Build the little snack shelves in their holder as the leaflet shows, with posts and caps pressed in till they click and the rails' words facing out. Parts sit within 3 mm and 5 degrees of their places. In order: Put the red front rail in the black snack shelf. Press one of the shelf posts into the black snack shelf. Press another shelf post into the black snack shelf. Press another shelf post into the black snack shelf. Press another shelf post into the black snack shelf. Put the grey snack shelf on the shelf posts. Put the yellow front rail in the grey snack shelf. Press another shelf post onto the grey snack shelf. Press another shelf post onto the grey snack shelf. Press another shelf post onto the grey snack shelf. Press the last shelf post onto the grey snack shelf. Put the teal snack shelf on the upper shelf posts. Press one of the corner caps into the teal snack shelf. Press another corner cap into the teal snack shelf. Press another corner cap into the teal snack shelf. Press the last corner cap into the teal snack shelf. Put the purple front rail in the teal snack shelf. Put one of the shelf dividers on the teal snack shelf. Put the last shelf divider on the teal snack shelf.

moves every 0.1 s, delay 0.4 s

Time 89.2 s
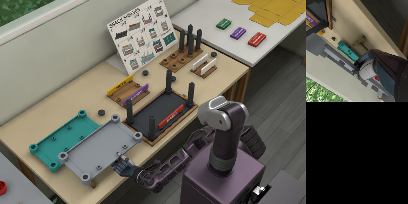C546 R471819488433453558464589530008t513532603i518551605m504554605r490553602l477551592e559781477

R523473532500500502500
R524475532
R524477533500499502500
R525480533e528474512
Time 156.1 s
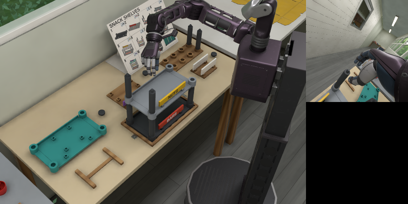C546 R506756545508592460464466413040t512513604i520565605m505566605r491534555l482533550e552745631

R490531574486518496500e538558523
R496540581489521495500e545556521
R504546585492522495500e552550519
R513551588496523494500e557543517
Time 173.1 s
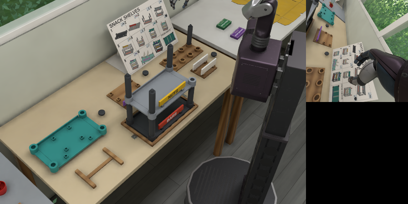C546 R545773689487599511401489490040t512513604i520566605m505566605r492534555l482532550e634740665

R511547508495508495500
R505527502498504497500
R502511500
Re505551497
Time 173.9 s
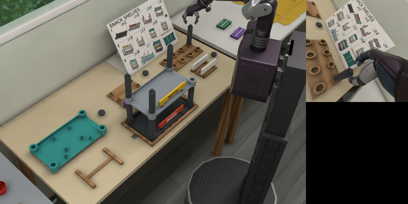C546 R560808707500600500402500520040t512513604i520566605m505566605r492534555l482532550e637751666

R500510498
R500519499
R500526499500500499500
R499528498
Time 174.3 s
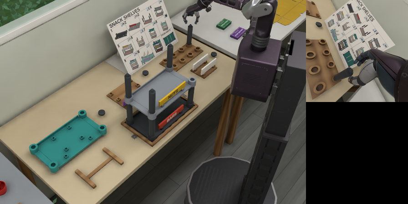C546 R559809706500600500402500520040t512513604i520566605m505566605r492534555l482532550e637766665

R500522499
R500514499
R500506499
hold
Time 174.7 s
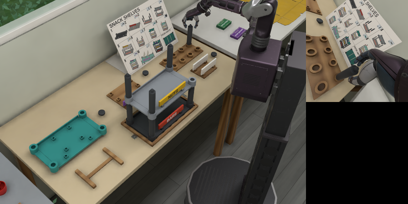C546 R559818706501600500402501520040t512513604i520566605m505566605r492534555l482532550e636771664

Rt500501500i500499500m500499500
Rt500512500i500488500m500488500
hold
Rt500511500i500487500m500487500
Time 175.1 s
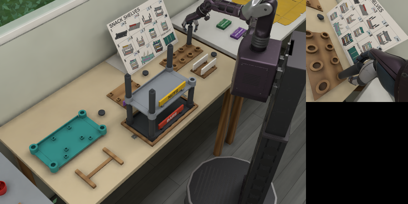C546 R559822706501600500402501520040t512513604i520566605m505566605r492534555l482532550e635773664

Rt500501500i500498499m500499499
Rt501506498i499497498m500498498l501500499
Rt502513496i498496498m499496497r500500497l501500498
Rt502516495i498493498m499493497
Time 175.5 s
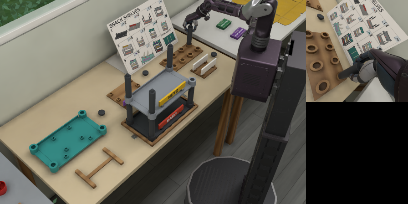C546 R559822706501600500402501520023t512520605i521556606m506556606r492534555l482532550e635773664

Rl501500498
R500495498i499491498m500492498r500500498l501500498
R500490498t501513497r500500498
R500486499r500500498l500500498
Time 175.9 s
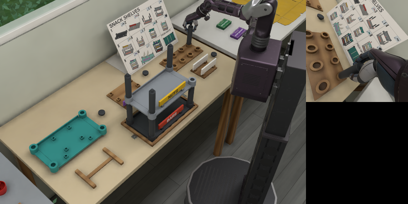C546 R560822706501600500402501520022t513522604i520556605m505556605r492534553l483532548e635773664

R500486499
R500488499t501515496i499493498m500494497r500500498l500500498
hold
hold
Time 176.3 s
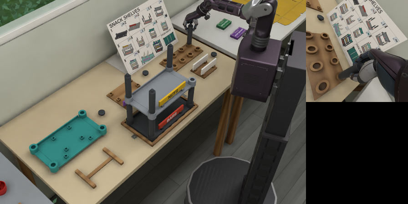C546 R560819706501600500402501520022t513521604i520555605m505555605r492534551l483532546e636771664

Rt500515496m500494498r499501498l500501499
hold
R500498499
R499492498500498500500
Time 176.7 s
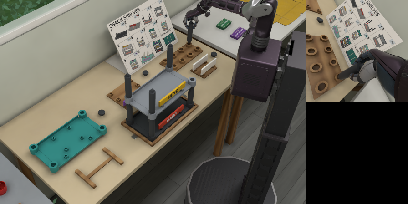C546 R560816706501600500402501520022t513521604i520555605m505555605r492534549l483532545e636770664

R499484495500496500500
R498473486500492500500t502515496r500501499l500501499
R497466475500488500500
R495464463500485500500e508486500
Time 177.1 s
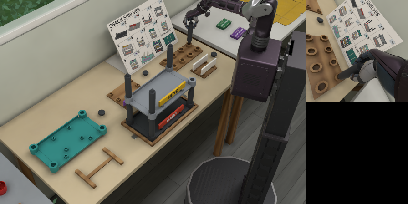C546 R559816706501600500402501519022t511521604i520555605m505556605r491535548l482533544e636769665

R494467453500483500500
R494472447499482500500
R495475444499481500500
R495478443499480500500
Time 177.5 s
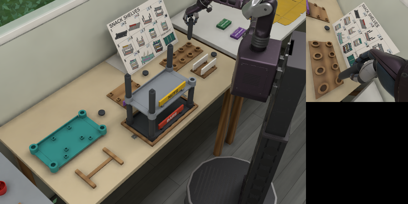C546 R558804698501600500400501505022t511521604i520555605m505556605r491535547l482534543e638763665

R495480442499479500500
R495481442499479500500
R495482441499479500500
R495484441499479500500
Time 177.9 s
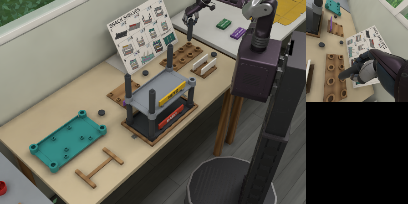C546 R556794677501600501402501480021t512521604i520555605m505556605r491535547l482534543e639764665

R496484441499479500500
R496485442499479500500
R496485441499480500500
R496486441499480500500e479460496
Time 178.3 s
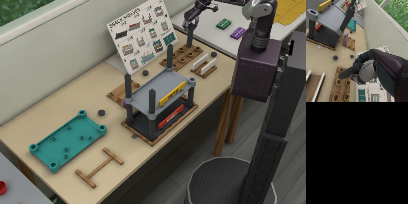C546 R554787655501600501412501453021t512521604i520555605m505556605r491535547l482534543e638754666

R497486441499480501500
R498487440499480501500
R498487440499480500500
R498487440499481500500
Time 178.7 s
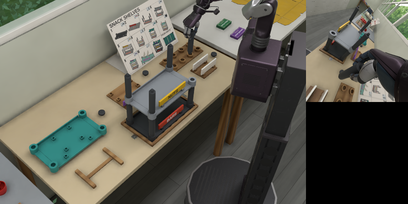C546 R553781632501600501427502431021t511521604i520555605m505556605r491535547l482534543e631732664

R498488440498482500500
R499489440498482501500e461477484
R500491443499483500500e460481483
R500495452499484500500
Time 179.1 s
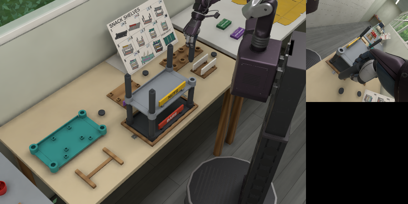C546 R552776610501600502448502414021t511521604i520555605m505556605r491535547l482534543e619718660

R500498463499487500500
R499501479498491501500
R499502491499495501500
R500503497
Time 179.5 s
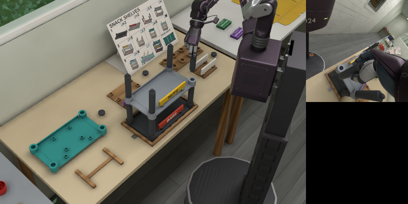C546 R552773588501600501470502405021t511521604i520555605m505556605r491535547l482534543e603709653

R500502498500499500500t503515496r500501500l500501500
R500502498
hold
hold
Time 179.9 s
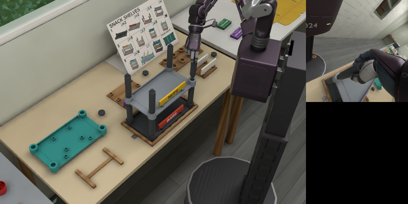C546 R552774583500600500478501402021t511521604i520555605m505556605r491535547l482534543e598708651

hold
hold
R500503499
R500506499
R500508499
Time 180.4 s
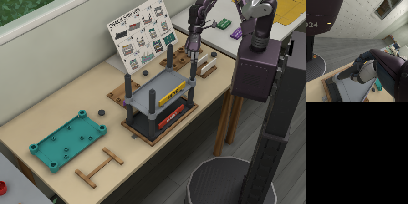C546 R552774583501600500479500402021t513521604i520555605m505556605r492536547l481535543e597709651

R499507499
R500506499
R500505499
R500504499
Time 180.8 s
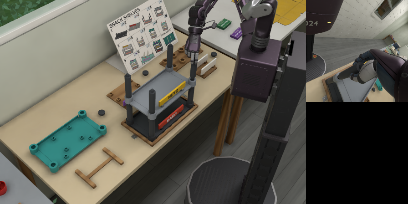C546 R552776583501600500479500402021t513521604i520555605m505556605r492536547l481535543e596709651

hold
R500500498
hold
hold
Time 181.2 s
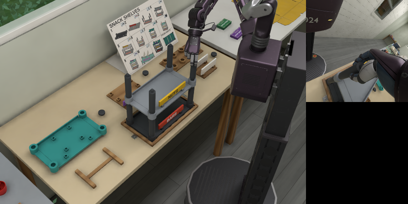C546 R552779583500600500479500402021t513521604i520555605m505556605r492536547l481535543e595709651

R500503499t502522492i498489496m500490496
R500506499t503528489i498486495m500487494
R500509499
R500510499t503528489i498484495m499486494
R501510499
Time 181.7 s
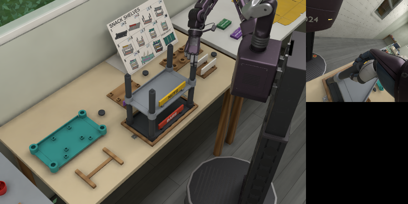C546 R552779583500600500479500402021t513521604i520555605m505555605r492536547l481535543e595709650

R501511499i497485495
R500511500
R499509500
R499503500
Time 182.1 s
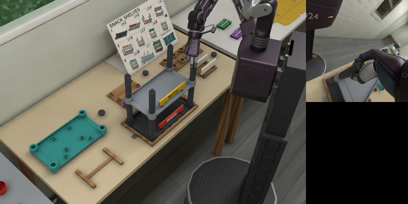C546 R552781583500600500478500402020t512523604i521555605m505555605r492536547l481535543e594710650

R499497500
R499495500e503502503
R500495500
R500495499
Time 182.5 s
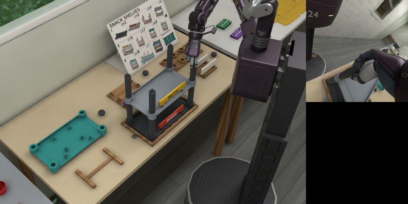C546 R552782582500600500478500402020t512522604i520554605m504555604r492536547l481535543e594709650

Ri498485495m500485494
hold
hold
hold
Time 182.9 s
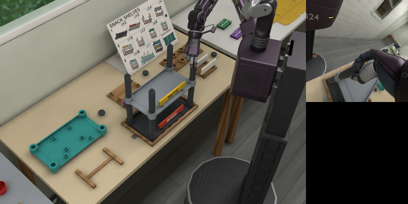C546 R552780583501600500479500402020t512522604i520555605m504555605r492536547l481535543e595710651

R501501499
R501503499t503522493i498489496m500488495
R501503499t501508498i499496499m500496499
Rt500499500i500501500m500501500
Rt500497500i500503500m500503500
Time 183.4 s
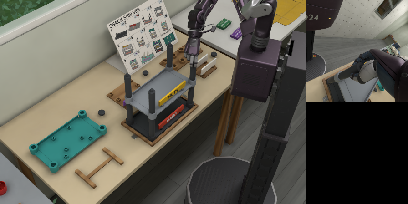C546 R552780583501600500479500402020t512522604i520554605m504555605r492536547l481535543e595710651

Rt500496500i500505500m500505500
Rt500495500i500507500m500507500r500498502l501498502
Rt501497500m501505500r500499503l500499502
Ri500502500m501502500r500498506l500499504
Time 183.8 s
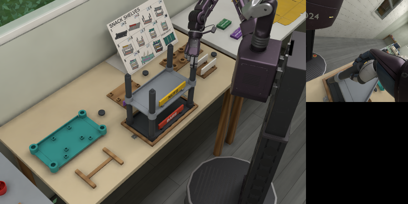C546 R552781583500600500479500402024t512520604i521556606m504557606r492536547l481535543e594710651

R500499499l500499503
R500495499r500500502l501498503
R500490499r500500502l501499503
R500483498
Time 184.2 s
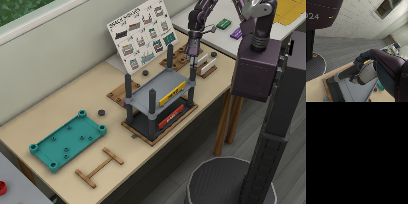C546 R552781583500600500479500402034t512516604i521563606m505563606r492535550l482534545e594710651

R500478498
R500479499r500500501l500500501
R500485499r500500501
R500492499
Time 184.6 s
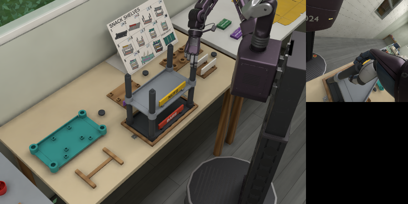C546 R552777583500600500479500402034t513516604i520562606m505563606r492534554l482532549e596709651

hold
hold
hold
Ri499501500
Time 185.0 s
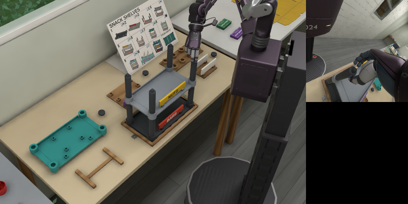C546 R552771583500600500479500402034t513516604i520562606m505563606r492534555l482532550e599707650

Rt500494501i499508501m500504500r500499504l500500501
Rt500485501i499518501m499513501r499501521l501498512
Rt500478500i498520500m499521501r498522542l499508532
Rt500479498i498518497m498521499r498548542l495535539
Rm499515499r499549525l493553524
Rr500533505
Rr500517498l499522495
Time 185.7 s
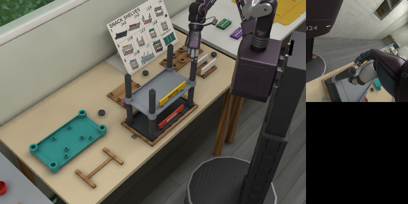C546 R552771583501600500479500402054t513506605i519575607m505571606r491532569l483530557e599707650

Rl500510495
R500498500t500511501i500490500m500488499r500490499l501489503
R501495503t500512501r500489500l500489503
R503491510500501500500t500515501m500489500r500489500l500488503e513507509
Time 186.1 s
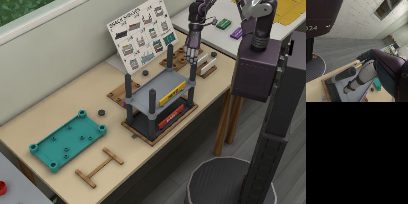C546 R552771583501600500479500402081t513490603i517585605m504589606r490583603l476581589e599707650

R506490520t500512500i500492499m500488500r500488500l500490500
R508489530500502500500t500513500i500489500m500488500r500488500
R510490538t500512500i500488500m500488500r500489500
R511491539501502500500t500503500i500499500m500499500r500496500l499503499
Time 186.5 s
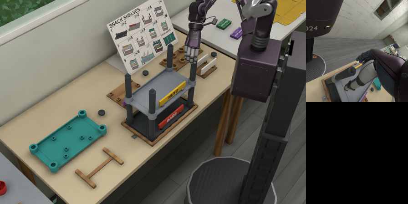C546 R552770584501600500478500402065t513500604i517576606m504579605r490578602l477572593e601708652

R510493536t501512498i500495499m500497499r500496500l499500499e528522514
R508495528t500501500i500499500m500498500
R505496520t501510498i500492499m500495499l500498500
R502498511t499498500i500498500m500496500
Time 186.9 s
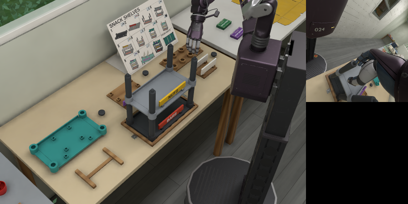C546 R556766597500600500476500403038t513514605i517564606m504565605r490565602l477564592e613715658

R501499504t500508499i500496500m500498500
Rt499496501i500501501
hold
hold
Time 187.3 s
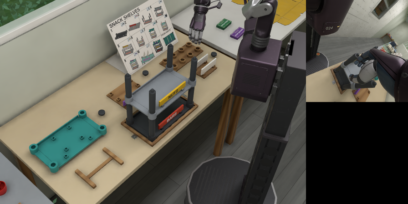C546 R559764607500600500475500403028t513521604i517561605m504563605r490562602l477563592e619721661

hold
B500503500
B501508499
B502515498
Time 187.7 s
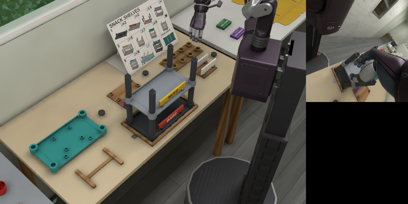C546 R559764608500600501475501403030t512519604i517561606m504562605r490562602l477563592e620721661

B503522498
B504529497
B505535496
B505540495
